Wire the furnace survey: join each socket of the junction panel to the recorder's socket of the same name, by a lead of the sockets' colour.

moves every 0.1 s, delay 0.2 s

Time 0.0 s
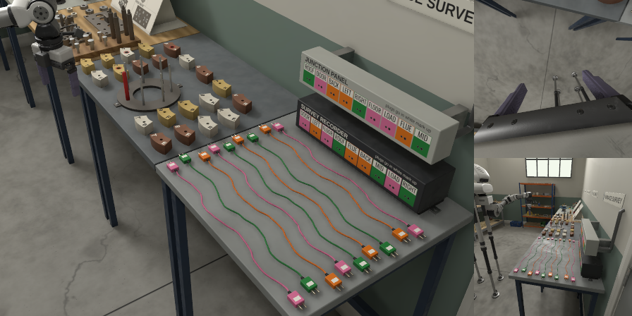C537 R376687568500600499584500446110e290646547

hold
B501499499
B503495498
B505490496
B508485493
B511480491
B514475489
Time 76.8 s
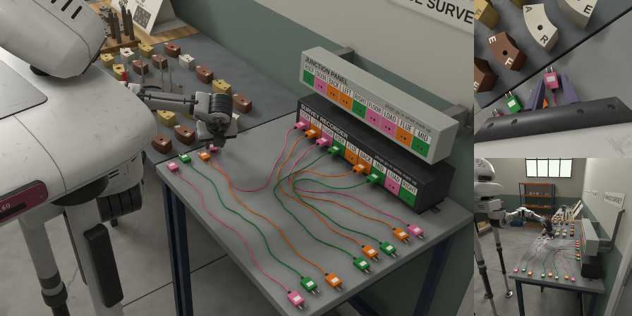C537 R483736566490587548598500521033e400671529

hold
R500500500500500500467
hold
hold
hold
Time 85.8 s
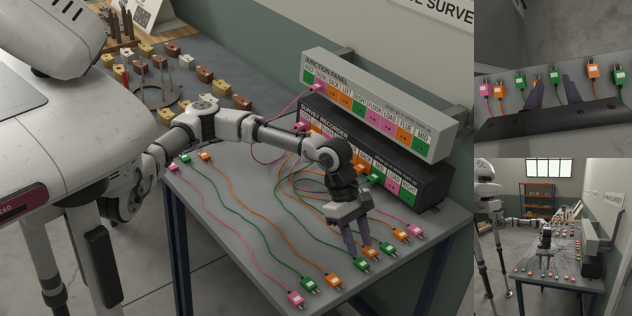C537 R570728453529587459418500442038e478685527

hold
hold
R500500500
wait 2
R501507498
R502514496
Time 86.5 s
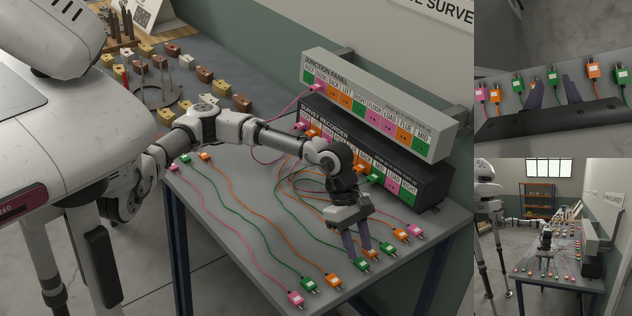C537 R570729452528587459417500444038e479687526

R502517496
R502516498
R501510499
hold
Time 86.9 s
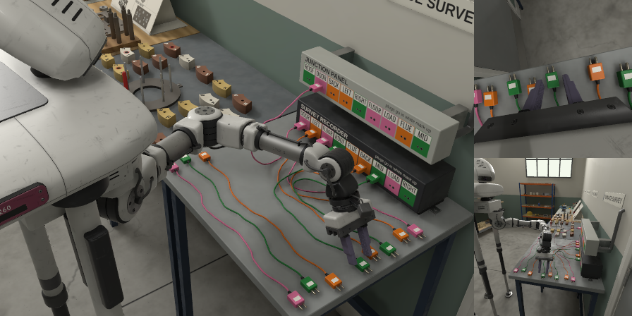C537 R571734451528587459417500444038e479689525

hold
R500500500500500499462
hold
R500501500500500500500
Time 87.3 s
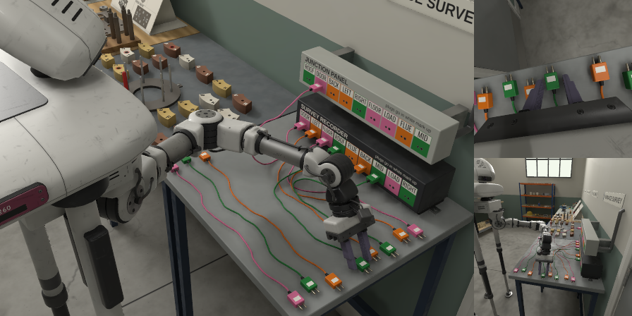C537 R571737451528587459417500444038e479691525

hold
hold
hold
hold
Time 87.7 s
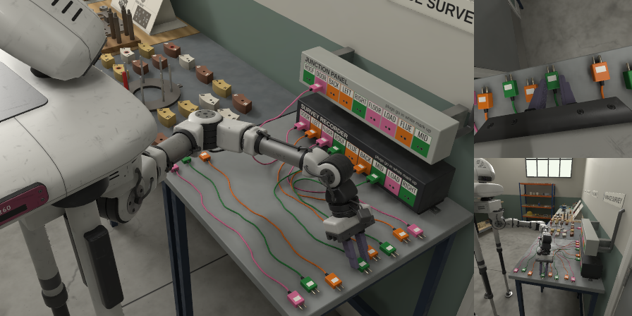C537 R571737451528587459417500444024e479691525

hold
R499493500
R499484503500499500500
R495475515500494500500e489484508
R491470528500488500500e480480512
R488469540500484500500e470482515
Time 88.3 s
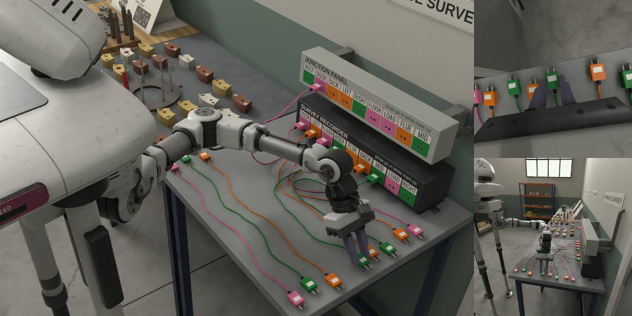C537 R571732452529587459418500442024e479690525

R485472546500483500500e464485515
R484474549499482500500e461486514
R484475550500482500500e464485511
R484476550500482501500e465485509
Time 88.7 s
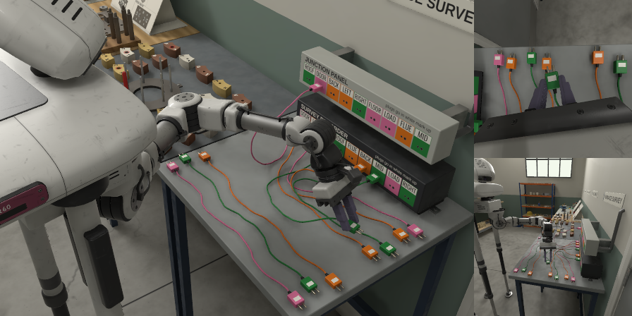C537 R565720469538586467434500425024e467682532

R484477551500482501500e465487507
R484478551500482500500e466486505
R484479551500481500500
R484478551500481500500
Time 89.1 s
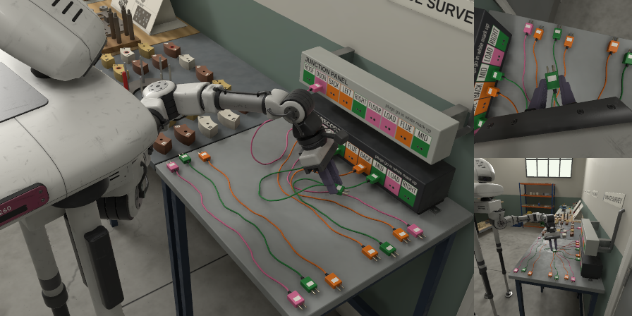C537 R558709494546587479459500409024e448675536

R484479552500482500500e474487500
R484479552500482500500e476485499
R483480552500482500500e477488499
R483480552500481500500e480487498
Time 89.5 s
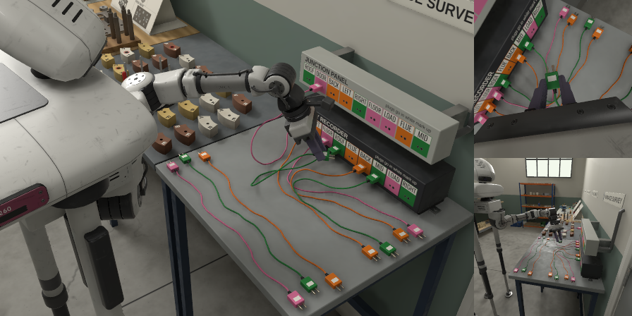C537 R553701513549587491482500402024e439671537

R483482553500481500500e482486497
R484481553500482500500
R484480553500482500500
R483481553501482500500
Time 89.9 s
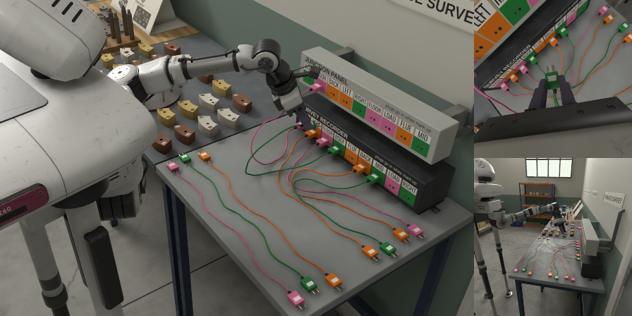C537 R546693536550587504510499400024e430666536

R484483553501481500500e494485497
R487490554500481500500e500487498
R490498555500482500500e506494500
R499509552500485500500e514501502
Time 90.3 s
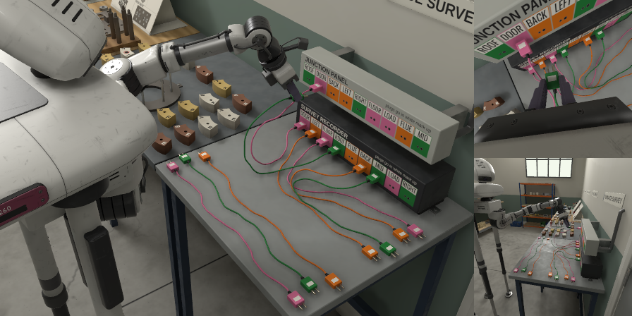C537 R540685558547587517536499407024e427661535

R508515545501488500500e519502502
R513513530501493500500
R514506516
R509501506
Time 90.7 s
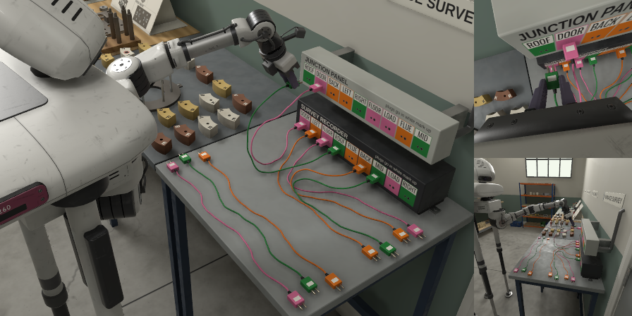C537 R542689580542587527555499416024e434660536

R503500501500500500500
R501500499
hold
hold
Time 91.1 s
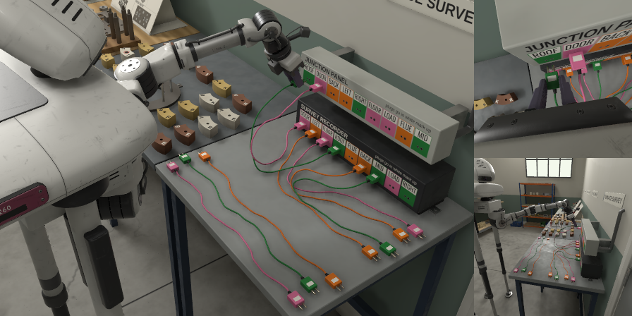C537 R544689582542587527555499416024e437660536

R500500500
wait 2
R502500502500499500500
R504500503
R506500505500499500500
R508500506
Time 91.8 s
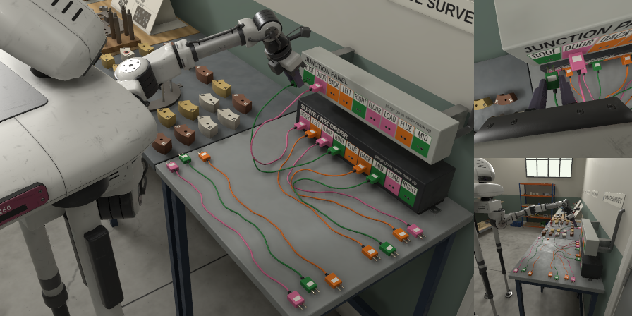C537 R544689582542587527555499417024e437660536

R509501506
R509501506501500500500
R509502506501500499500
R509502506
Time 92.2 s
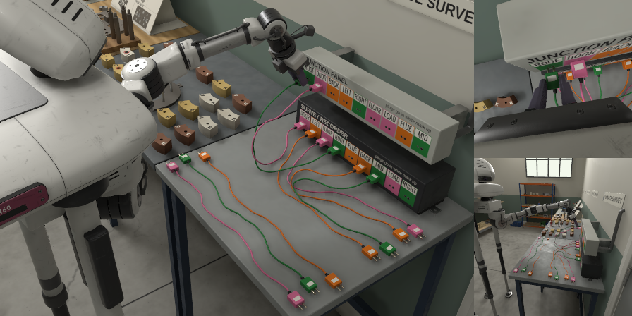C537 R547689584542587527556499417024e441661536

R509503506
R508503506501500498500
hold
hold
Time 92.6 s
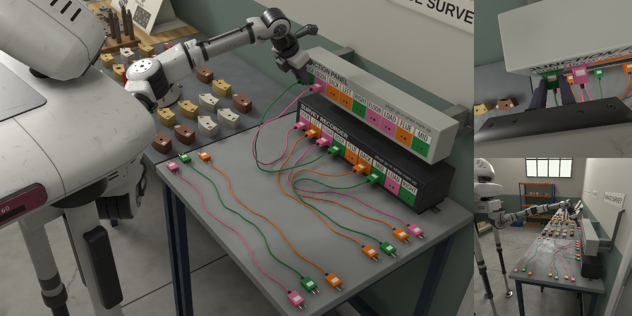C537 R549689585542587527556499417024e445661536

R503502502501499499500
R499501500501499500500
R499501499
R499500499
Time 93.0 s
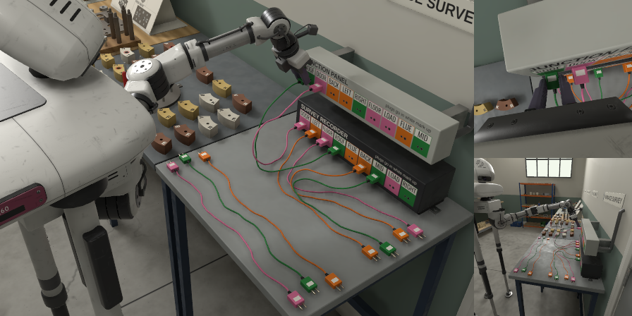C537 R549689585542587527556499417024e444661536

hold
hold
R499500499499500500514
hold
hold
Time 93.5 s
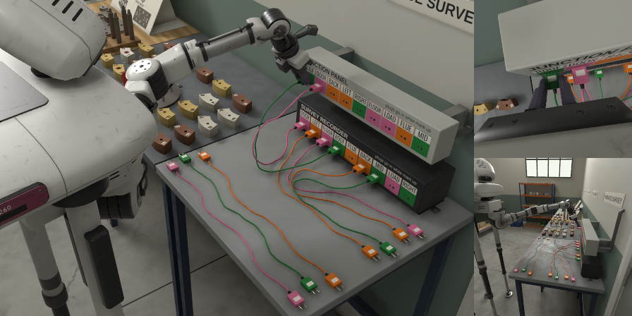C537 R549689585542586528556500417024e444661536

R499500499500500501500
hold
R500500500
hold
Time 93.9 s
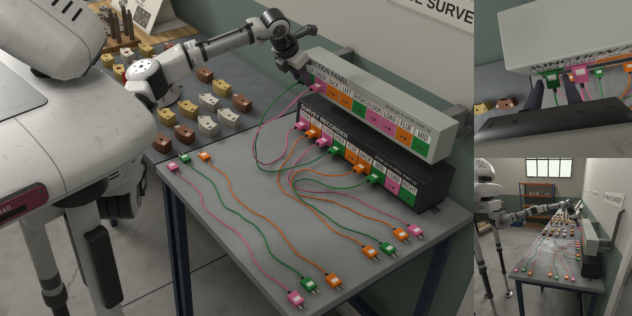C537 R549689585541587528556500417038e444661536

hold
R497494497e496494499
R495489493500501500500e491491498
R494487479500505500500
R497489464500510500500
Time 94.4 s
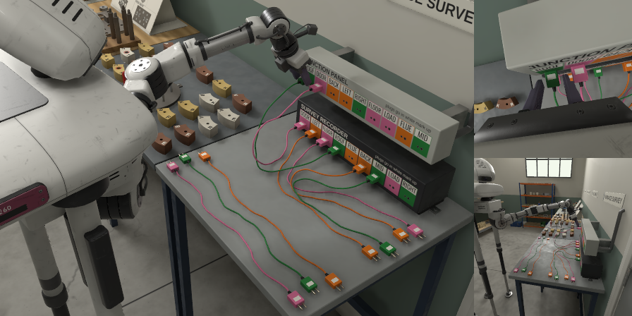C537 R548688584541587528556500417038e443660535

R501495453500514500500
R504501447500516500500e487505501
R506505445499517500500e490505501
R506507444499517500500e494506501
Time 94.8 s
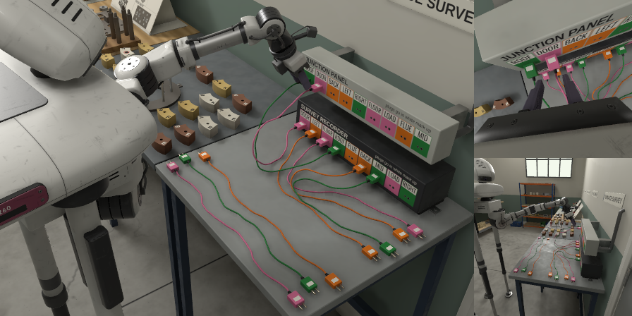C537 R547685568545587521542500409038e437659536

R506509445500517500500e496507501
R506509445500517500500e499507501
R506509445500517500500e502507501
R506511445499517500500e505510502
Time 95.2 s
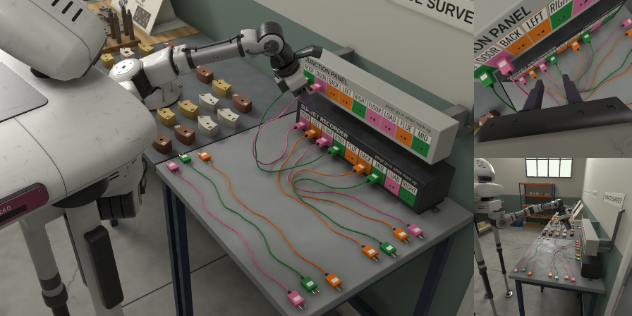C537 R549688545549587510519500402038e433661536

R506512446499517500500e506511502
R505513446500516500500e509507501
R505514446500516501500
R505514446500517500500
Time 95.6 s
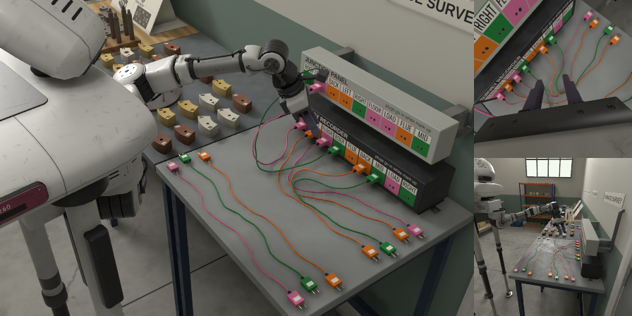C537 R551692521550586497494500400038e435665537

R504516447499517500500
R504518447500517500500e518509500
R504519448500517500500e518509500
R503520448500517500500e521510499
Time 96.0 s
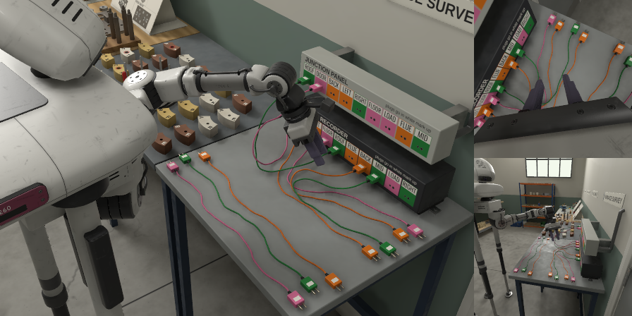C537 R552699499548587485470500405038e441669537

R502522449499516500500e522511498
R502523450500516500500
R501523450500517500500
R501524450500517500500
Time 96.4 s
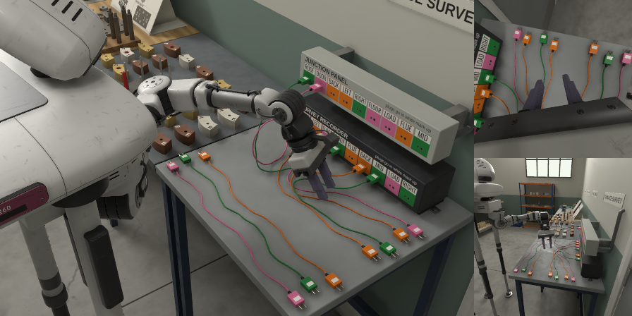C537 R553709474542587473446500416038e452675536

R501526452500516500500
R501527453500516500500e530513491
R500527456500516500500e527513491
R500526461500515500500e526512490
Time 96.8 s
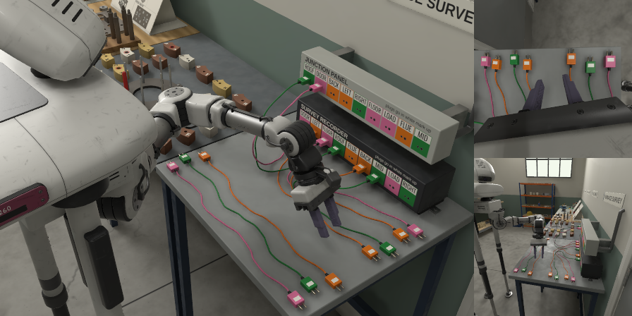C537 R553718456535587465429500430038e461680534

R500521473500511500500
R500515485500506500500
R499507494
R499503498
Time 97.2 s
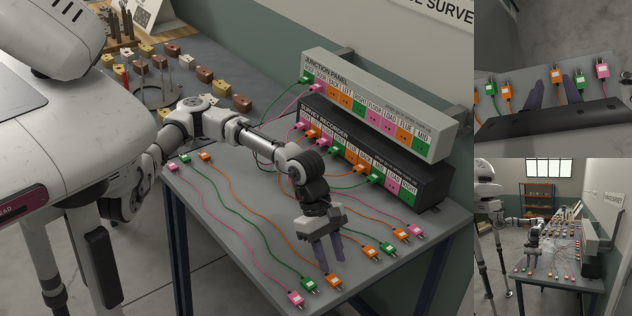C537 R553728441528587459417500444038e472685530

hold
hold
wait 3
R502507498
R503514496
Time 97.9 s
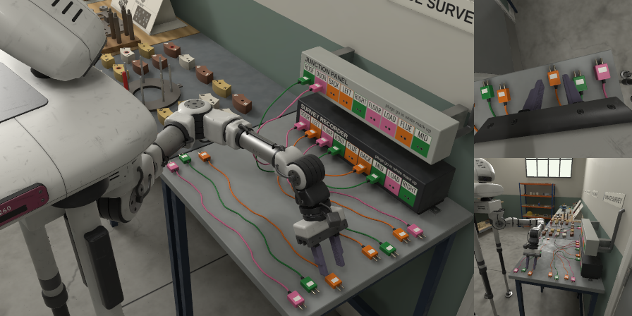C537 R552729440528587458416500445038e473686529

R502517497
R501516499
R500510500
R500504500
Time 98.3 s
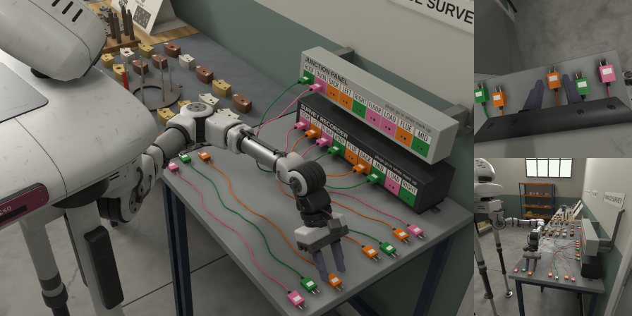C537 R553734439527587458416500445038e474688528

hold
R500500500500500500462
hold
hold
hold
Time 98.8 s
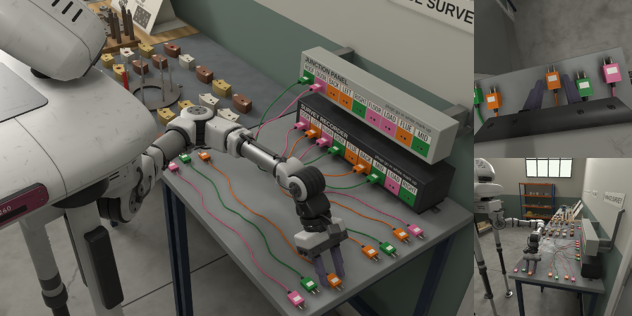C537 R553737439528587458416500445038e473690528

hold
hold
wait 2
R500493500
R501484502500498500500
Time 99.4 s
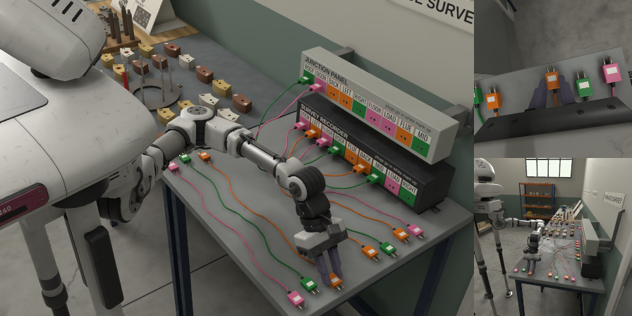C537 R553737439528587458416500445024e473690528

R502473509500493500500e496483504
R504466519499487500500e492478505
R505465528499483500500e486477507
R506468534500482500500
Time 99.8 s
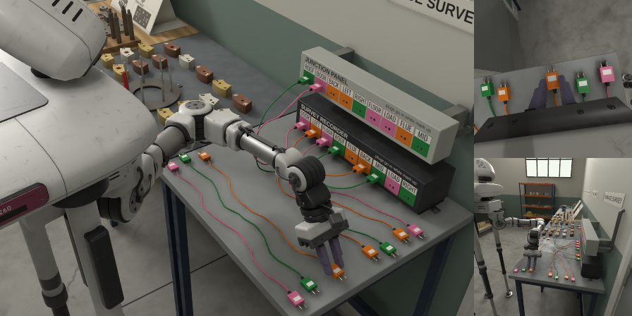C537 R554726443532587461422500437024e472684530

R507471539500481500500
R507473541500480500500
R507476542500480500500
R507478543500480500500e484484504
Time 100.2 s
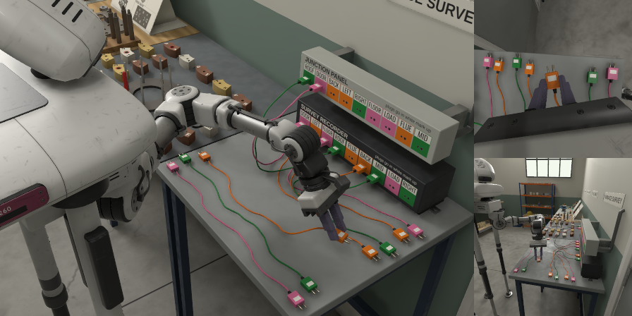C537 R557715457540586470440500420024e466678532

R507482546500481500500e482483504
R506486547500481500500
R505495548500480500500
R505502549500480500500
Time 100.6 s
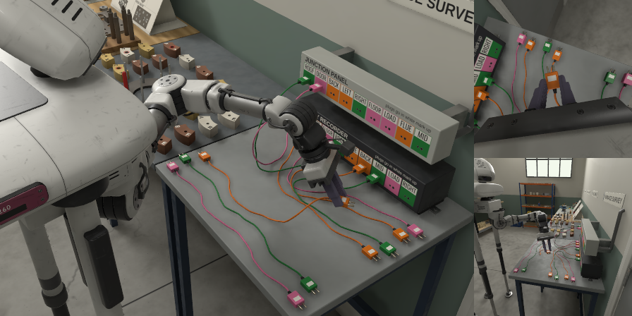C537 R560706476547587482465500406024e459671534

R505509548500481500500
R504514548500481500500e491500501
R504517546501480500500
R504519546501480500500
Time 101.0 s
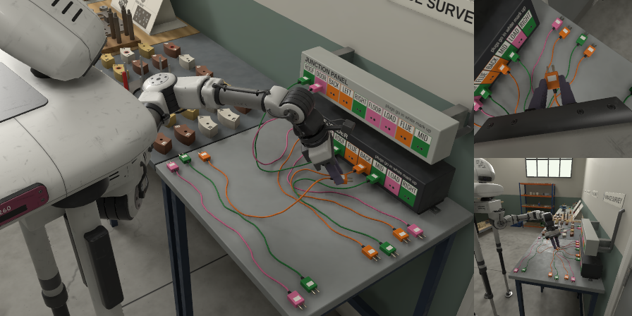C537 R563708496550587496493499400024e453671536

R505521544500481500500
R505522544500481500500e502507500
R505523543500480500500e503506500
R506524541500480500500e508507499
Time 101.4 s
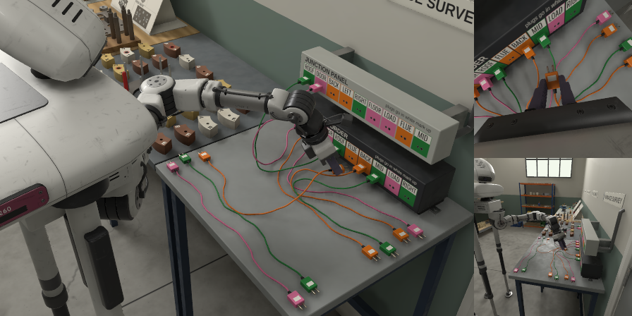C537 R565717515548587510522499402024e451673536

R508524538500481500500e511509499
R510522535501483500500e514508498
R512514525501489500500
R512506515500495500500
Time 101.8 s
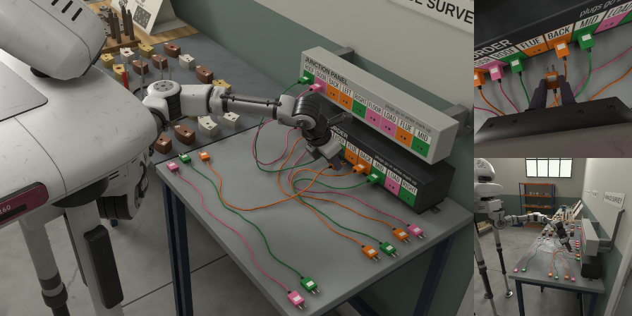C537 R569727532543587523549499413024e453676536

R508501507
hold
hold
hold
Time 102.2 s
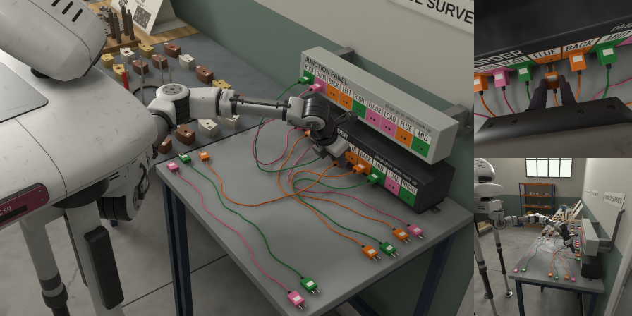C537 R573729538541587527555499417024e459678534

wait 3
R502499501
R504499503
R506499504
R507500505
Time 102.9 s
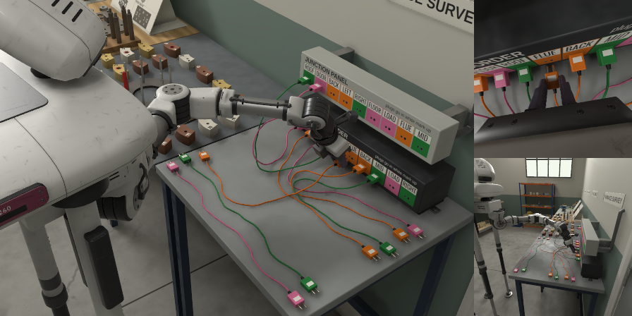C537 R573729539541587527555499416024e459678534

R508500506
R508501506501500499500
R509501506
R509501506
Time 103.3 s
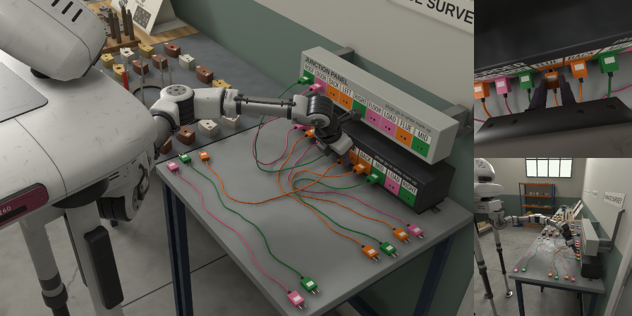C537 R576729541541587527555500416024e462678533

R509502507501500498500
R510503507
hold
R507502505
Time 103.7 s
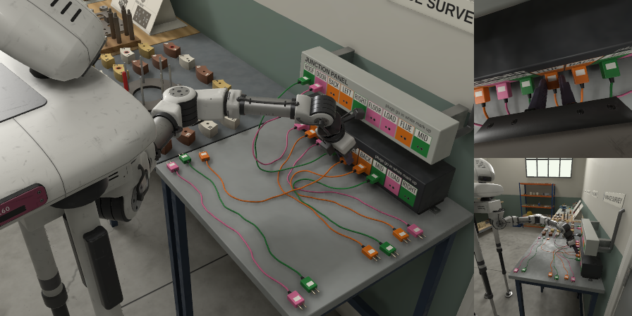C537 R578729542541587527555500417024e464679533

R503501502501500498500e499497502
R499500499500500499500
R498500499
hold
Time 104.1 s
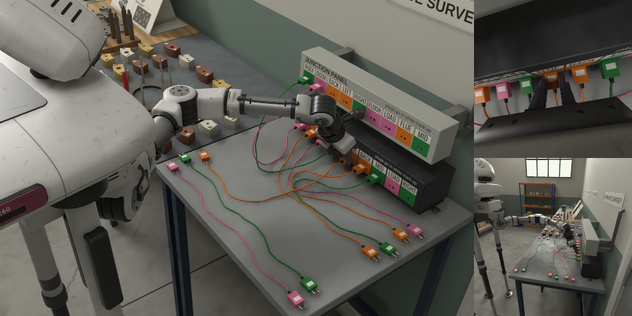C537 R578729542541587527555500417024e463678533

hold
R499500499500500500514
hold
hold
hold
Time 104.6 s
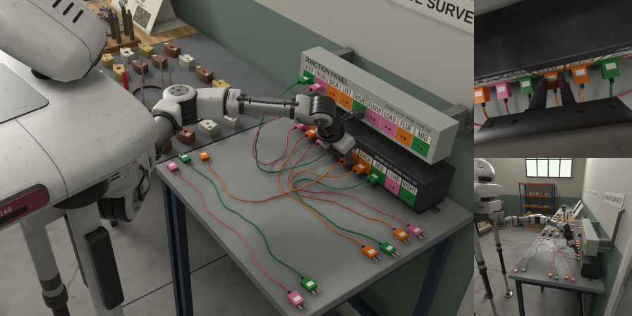C537 R578729542542587527555500417024e463678533

hold
hold
R497493497
R494486493500502500500e494490502
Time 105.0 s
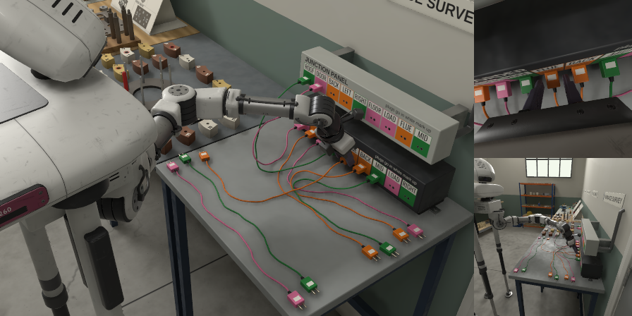C537 R577729541542587527555500417038e463678533

R496483486500508500500
R501484479500514500496
R506488474500518501500
R510489471500519501500
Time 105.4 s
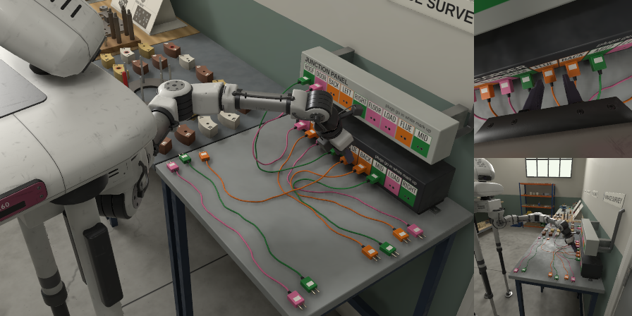C537 R576724537544587524549500413038e461675534

R512491470500520500500
R513493470500520500500
R513494470500520500500
R512495470500520500500e511498497
